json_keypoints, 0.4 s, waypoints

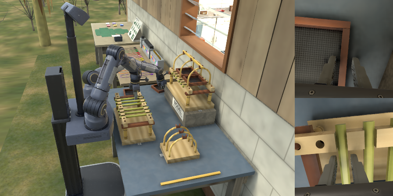R 371 121 166, 0 0 -100, -1 -100 0, 24. L 711 453 21, 33 10 -94, 28 -96 0, 28. Base. Camera 53 -1481 1093, 22 84 -50, 97 -24 1
{"right": {"points": [370.5, 121.5, 286.4, 371.0, 143.1, 166.3, 370.6, 99.2, 166.5]}, "left": {"points": [671.7, 441.2, 134.2, 717.7, 430.0, 21.3, 704.1, 475.9, 21.4]}, "base": [0.0, 0.0, 0.000]}

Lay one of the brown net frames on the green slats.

{"right": {"points": [370.6, 121.7, 286.4, 371.1, 143.2, 166.3, 370.7, 99.4, 166.5]}, "left": {"points": [672.2, 442.2, 134.8, 714.0, 444.3, 21.9, 708.4, 463.4, 21.9]}, "base": [0.0, -0.2, 0.000]}
